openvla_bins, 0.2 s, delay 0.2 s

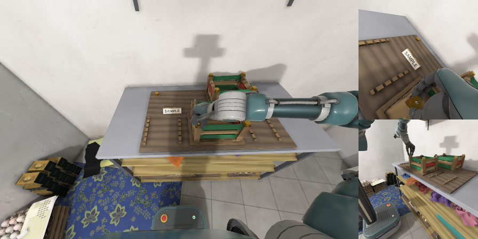R 87 18 535, 1 62 78, -42 -71 57, 18, tips 14 30 124, 24 62 125, 7 64 125, -10 42 56, -22 42 51. Base. Camera 1392, -2 -63 -77

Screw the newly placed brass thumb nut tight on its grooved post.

128 128 128 128 177 187 8 128 128 128 128 128 128 128 128 128 128 128 128 128 128 128 128 128 128
